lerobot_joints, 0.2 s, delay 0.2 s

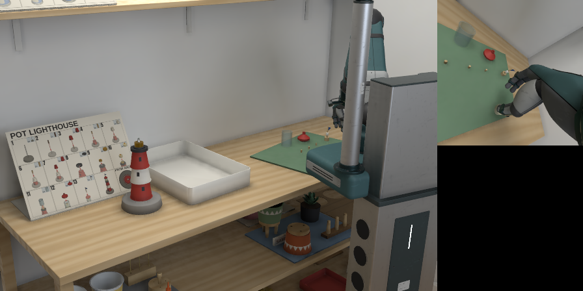R joints 28 32 114 -3 -13, 555 -253 123, -4 -13 -99, 95 -30 0, 42, tips 15 19 125, 24 76 126, 7 76 125. Torso joints 610. Base. Camera -1275 1140 833, 86 -39 -33, -41 -91 0
{"j1.pos": 27.8, "j2.pos": 31.8, "j3.pos": 113.6, "j4.pos": -2.9, "j5.pos": -13.2, "grip.pos": 44, "thumb_x.pos": 15.5, "thumb_y.pos": 18.5, "thumb_z.pos": 124.8, "index_x.pos": 24.2, "index_y.pos": 75.5, "index_z.pos": 125.5, "middle_x.pos": 6.5, "middle_y.pos": 75.6, "middle_z.pos": 125.2, "t1.pos": 610.3, "forward.pos": 0.0, "left.pos": 0.0, "turn_left.pos": 0.0}

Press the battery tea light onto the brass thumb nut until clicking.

{"j1.pos": 32.3, "j2.pos": 40.5, "j3.pos": 108.1, "j4.pos": -6.9, "j5.pos": -16.6, "grip.pos": 44, "thumb_x.pos": 15.5, "thumb_y.pos": 18.2, "thumb_z.pos": 124.8, "index_x.pos": 24.1, "index_y.pos": 75.6, "index_z.pos": 125.5, "middle_x.pos": 6.5, "middle_y.pos": 75.4, "middle_z.pos": 125.2, "t1.pos": 610.3, "forward.pos": -0.1, "left.pos": 0.0, "turn_left.pos": 0.0}
